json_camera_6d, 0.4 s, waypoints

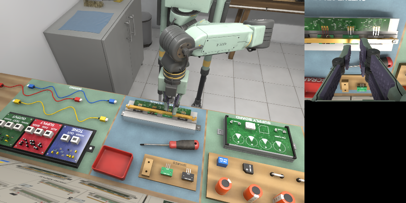R 64 17 671, 1 66 75, 97 17 -16, 16. Camera 622, -1 -66 -75
{"arm": {"position": [0.064, 0.017, 0.671], "rotation": [0.232, -0.733, 0.639, 0.973, 0.166, -0.163], "gripper": 0.016}}

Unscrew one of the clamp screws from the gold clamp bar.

{"arm": {"position": [-0.035, -0.001, 0.689], "rotation": [0.652, -0.575, 0.495, 0.759, 0.489, -0.431], "gripper": 0.016}}
